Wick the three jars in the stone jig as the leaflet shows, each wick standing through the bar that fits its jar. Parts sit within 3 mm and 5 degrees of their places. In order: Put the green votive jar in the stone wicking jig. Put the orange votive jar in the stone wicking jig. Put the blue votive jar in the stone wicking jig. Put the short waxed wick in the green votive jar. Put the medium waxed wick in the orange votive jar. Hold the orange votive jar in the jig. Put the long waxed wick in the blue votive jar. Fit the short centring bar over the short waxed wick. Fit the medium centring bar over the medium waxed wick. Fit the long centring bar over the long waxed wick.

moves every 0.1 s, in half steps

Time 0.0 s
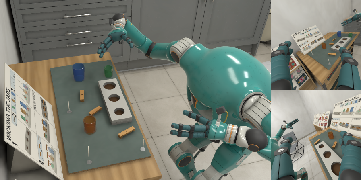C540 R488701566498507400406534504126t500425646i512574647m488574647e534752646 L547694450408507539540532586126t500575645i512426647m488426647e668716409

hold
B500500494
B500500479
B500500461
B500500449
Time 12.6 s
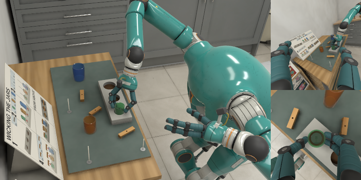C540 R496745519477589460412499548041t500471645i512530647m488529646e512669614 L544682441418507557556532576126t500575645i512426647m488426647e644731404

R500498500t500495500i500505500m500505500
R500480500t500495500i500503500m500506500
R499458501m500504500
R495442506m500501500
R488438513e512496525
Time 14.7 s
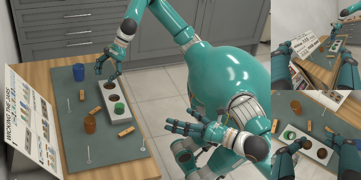C540 R477719544458585469425487565050t500466645i512533647m488533646e523666632 L544682441418507557556532576126t500575645i512426647m488426647e643731404

R456456587502528513500e530508547
R458456594501528511500e532512548
R462460598499530510500e531520550
R468466598496530507500e526528548
R472474596496530504500e523534546
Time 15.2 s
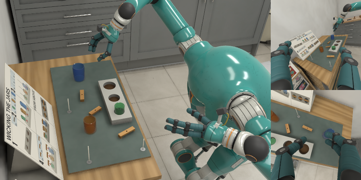C540 R466708569444581481447483583050t500466645i512533647m488533646e531671646 L544682441418507557556532576126t500575645i512426647m488426647e644731404

R477482590494528503500e519540542
R483490584493528502500e512548538
R485498576493526499500e504552534
R487508564493522496500e498552526
R490514553491520495500e492556520
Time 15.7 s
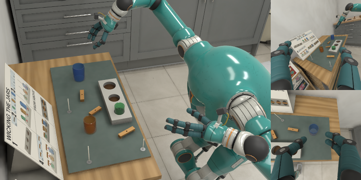C540 R461707590441580488467490594050t500466645i512533647m488533646e533685656 L544682441418507557556532576126t500575645i512426647m488426647e644731404

R490518537493516493500e484556512
R493522523493512493500e478556504
R492524512494510492500e474552498
R493522502494508492500e470546491
R493518493495504493500e470536486
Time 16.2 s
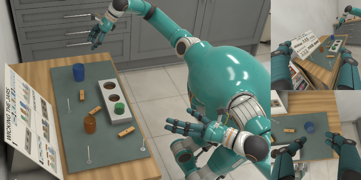C540 R459712595446583488476498597050t500466645i512533647m488533646e527700656 L544682441418507557556532576126t500575645i512426647m488426647e644731404

R494518486498502493500e467536483
R495516482498502493500e468534482
R496512478500500494500e466524477
R497514476e472524480
R498504479500498497500e475516480
